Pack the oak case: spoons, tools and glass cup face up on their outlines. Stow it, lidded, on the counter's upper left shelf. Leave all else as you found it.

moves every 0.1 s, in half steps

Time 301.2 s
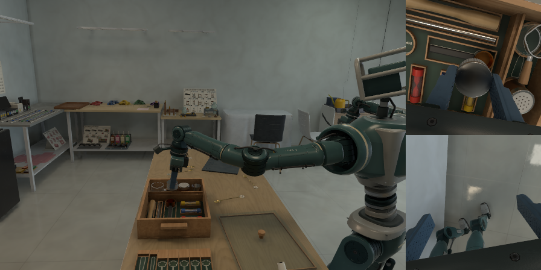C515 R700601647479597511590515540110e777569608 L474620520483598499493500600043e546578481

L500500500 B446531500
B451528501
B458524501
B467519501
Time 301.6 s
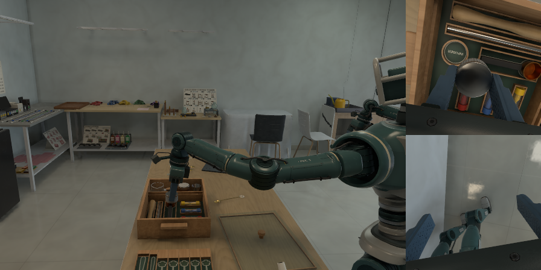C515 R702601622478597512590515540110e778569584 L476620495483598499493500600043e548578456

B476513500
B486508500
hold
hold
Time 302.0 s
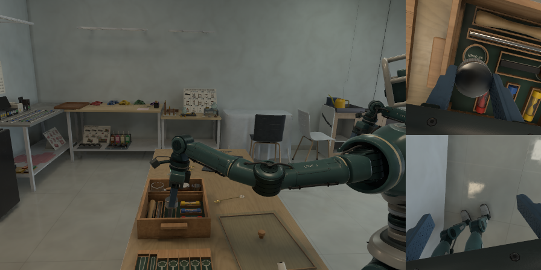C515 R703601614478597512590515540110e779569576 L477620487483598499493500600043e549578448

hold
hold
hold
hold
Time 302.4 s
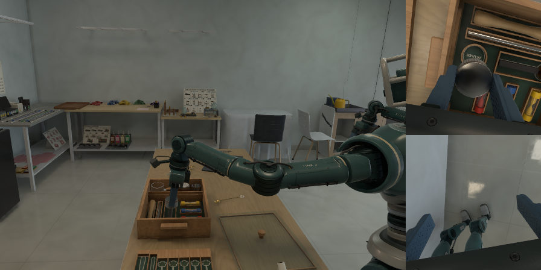C515 R703601615479597511590515540110e779569577 L477620487483598499493500600043e549578449

hold
L495510503
L491522504
L489540505500502500500
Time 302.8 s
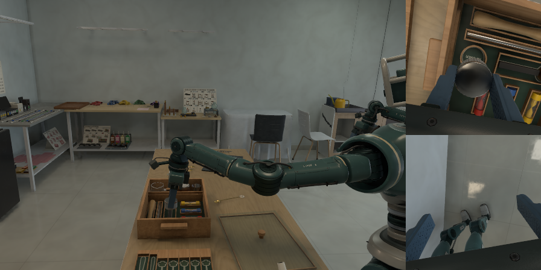C515 R703601615479597511590515540110e779569576 L476622488483598499493500600043e549579450

L489554505
L494564502
L498564501
L500550500
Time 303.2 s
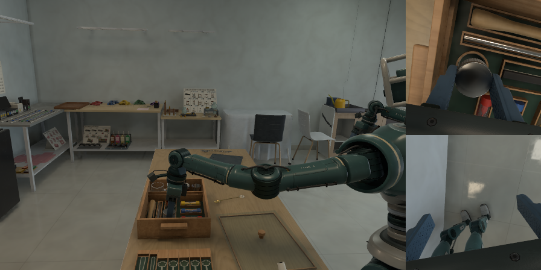C515 R703601615479597511590515540110e779569576 L474635488483598499493500600043e549583452

L499532498
L499516498
hold
hold
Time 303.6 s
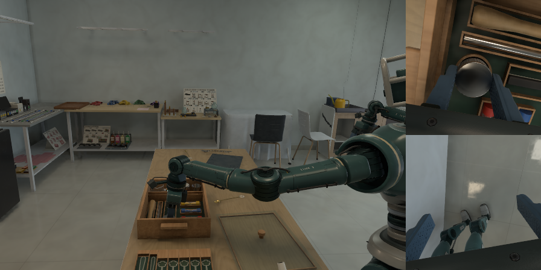C515 R703601615479597511590515540110e779569576 L474639488483598499493500600043e549584452

hold
L501506502
L501512502
L499518503
L498516501500500500510
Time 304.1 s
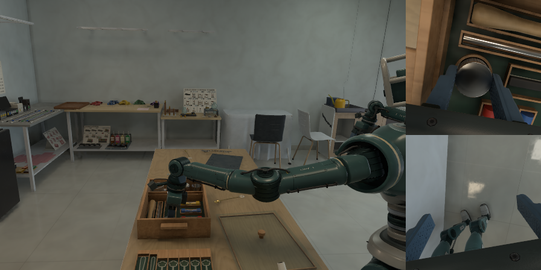C515 R703601615479597511590515540110e779569576 L474641489483598499493500600043e549585453

L501510502498500501508
hold
hold
L500498500
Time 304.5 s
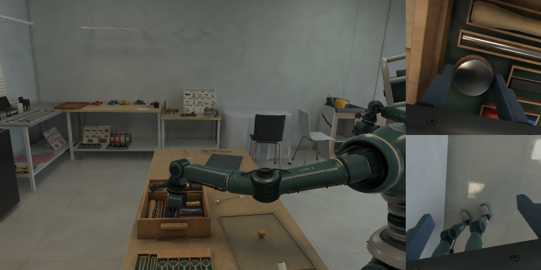C515 R703601615479597511590515540110e779569576 L474643489482598498493500600051e550585453

L500488500
L499472498
L499448496502504499500
L502428489501510497539
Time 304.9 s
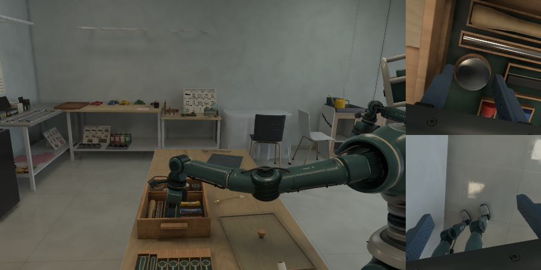C515 R703601615479597511590515540110e779569576 L474637488482598499494500600051e549583452

L503416469499528496500
L506418448499546491500
L507436423497560488500
L511460418496570486500
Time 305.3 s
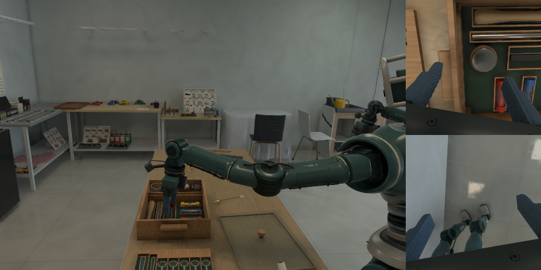C515 R703601615478597511590515540110e779569576 L475621479488599503524500597083e549577446

L510482417494576487500
L508494415491576487500
L509500412489576488500
L508500411489576491500
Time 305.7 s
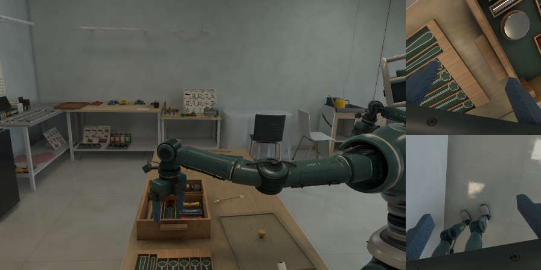C515 R703601615479597511590515540110e779569576 L477618461499600500571500571090e550574443

L508500411487576492500
L505500413486574493500
L504500423487564494500
L503500436489554498500
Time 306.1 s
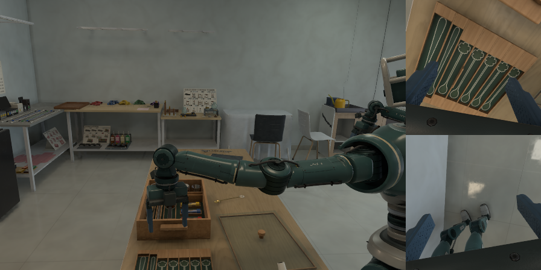C515 R703601615479597511590515540110e779569576 L478618443503600491596500527090e551573439

L502500456493538500500
L499500474496524501500
L501500490
L501500497
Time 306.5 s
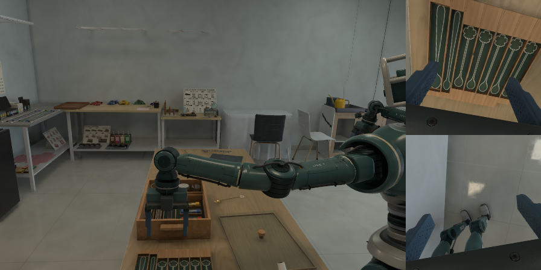C515 R703601615479597511590515540110e779569576 L479618436501599487600500507090e553573435

L500500500500500500500
hold
L500502500499500498460
L500510493496500501460
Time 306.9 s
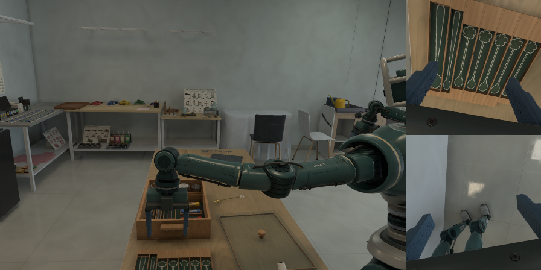C515 R703601615479597511590515540110e779569576 L479618436501599486600500507088e552573435

L500522486493500500460
L501542473486500500460
L502560463480500499460
L503570455477500498460
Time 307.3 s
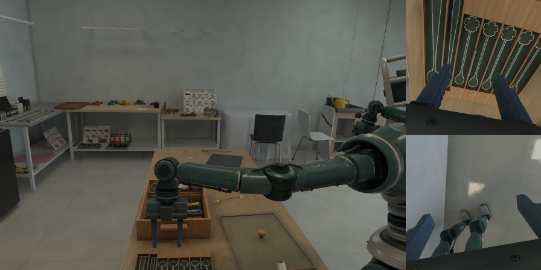C515 R703601615479597511590515540110e779569576 L479627431501597477600500507052e553575434

L502572456477500498500
L502562470484500498500
L500550486492500498500
L499536496
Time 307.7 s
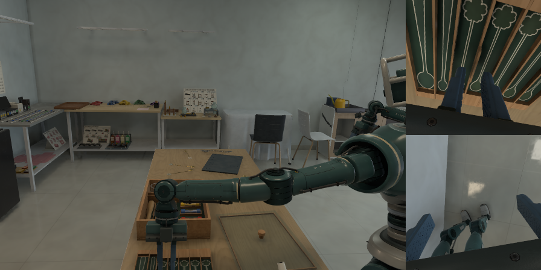C515 R703601615479597511590515540110e779569576 L479640424503594466600500507021e552579436

L500524500
L500512500
hold
hold
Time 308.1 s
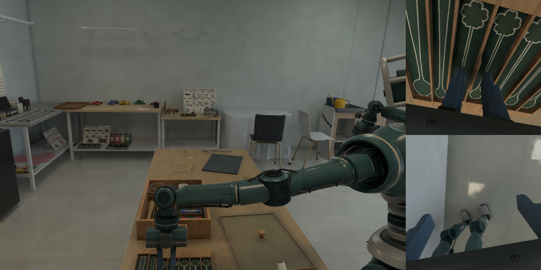C515 R703601615479597511590515540110e779569576 L479643424503594465600500507021e552581438

L501500502500500500478
L500500500
hold
hold
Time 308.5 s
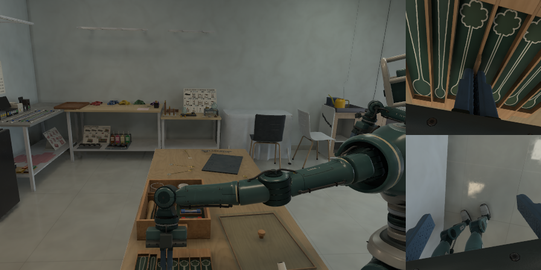C515 R703601615479597511590515540110e779569576 L479643424503594465600500507002e552581437

hold
hold
R493496497500508500500 L500490500
R484490491503518501500 L500476500
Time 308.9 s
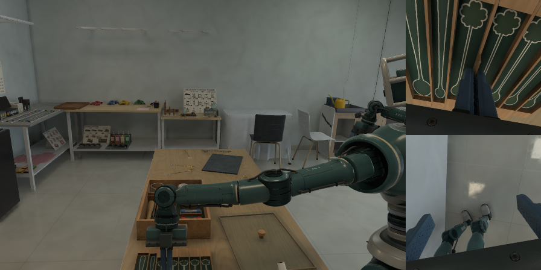C515 R702600614479597512592515536110e779569577 L479642424503594465600500507002e552581437

R471482481504534499500 L500454500
R458476473504548499500 L501434502
R443468466506564498500 L502414499
R436464461506574498500 L502404499
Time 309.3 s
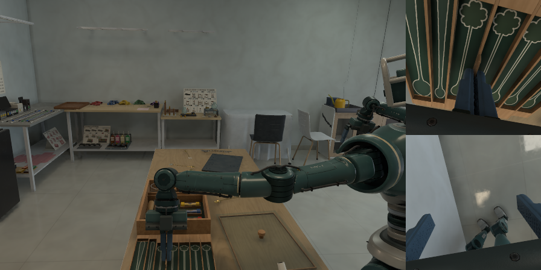C515 R692595608487596523599513500110e772567584 L479627424502594465600500507002e553576434

R432460456507580496500 L504400499500496500500
R434460455505582497500e389446564 L510406501500492500500
R436460454505582497500e387418544 L525434498500480500500
R436460454504582495500e386394520 L537468495502468499500
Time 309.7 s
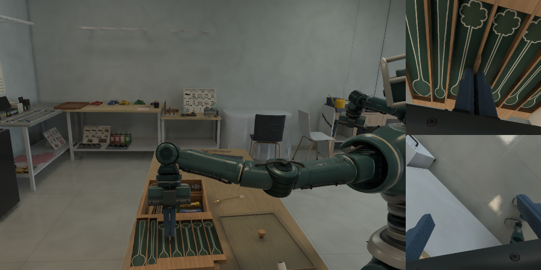C515 R678586599506595529583512446110e750555597 L483611424505594466599501517002e553571433

R436460451504580492500e388380498 L534496494502470499500
R435460449504580492500e391374474 L525506498500480500500
R435460449503580493500e396376452
R435460449501582494500e400384432 L506502501
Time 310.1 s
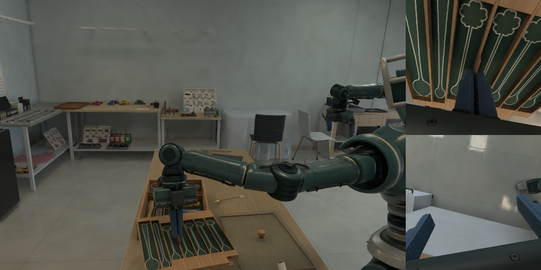C515 R665578588527594521540509409110e726529592 L487611423509594467596501529002e555571428

R434460448500582493500e401410431
R433460446498580494500e406446445 L500500500501500497500
R430460446498580494500e412472458 L500498500
R429460444497580495500e418484463
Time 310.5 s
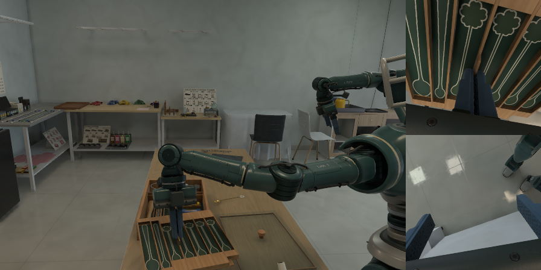C515 R650569576538592501483508402110e706516580 L487612423510594467596500529002e555571429

R428460442496580493500e424490464
R428462442494580494500e432494466
R426462443495580496500
R425462444495580496500
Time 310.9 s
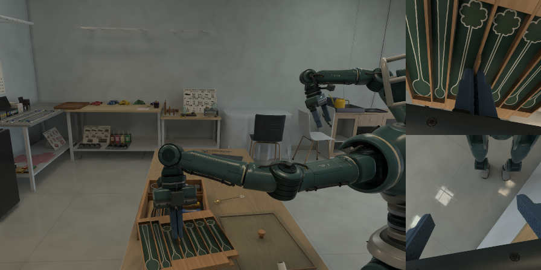C515 R634561564534591475432506427110e692514572 L487612423510594467596500529002e555571429

R423460446493578497500
R421460447493580500500
R419460446493580500500
R420460448494580502500
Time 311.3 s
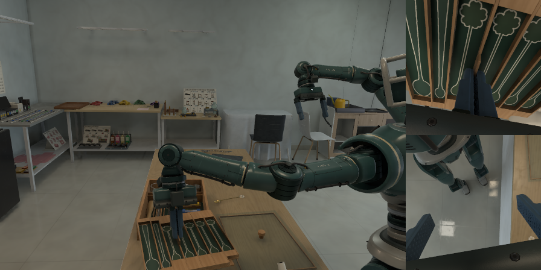C515 R618552552515588456403504475110e684514566 L487612423510594467596500529002e555571429

R418460449494580502500
R416458450493582504500
R416460453493582504500
R418460456494580506500e501484468
